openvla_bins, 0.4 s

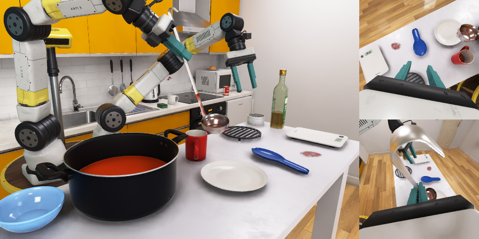R 21 -201 834, 72 52 47, 57 -5 -82, 2. L 261 -129 1022, 20 97 -10, -98 19 -7, 50. Camera 1408, 1 -96 -26

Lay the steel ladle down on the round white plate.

151 142 142 74 119 144 0 166 118 178 109 124 120 116
